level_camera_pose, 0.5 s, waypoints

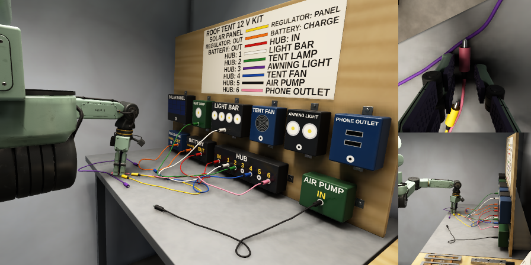R -308 329 948, -12 99 -2, -18 0 98, 24. Base. Camera 350, 1 16 99, 100 -5 0
R423582487488599498482500598024 B500500500

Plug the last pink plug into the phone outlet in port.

R423583487488599498482500598000
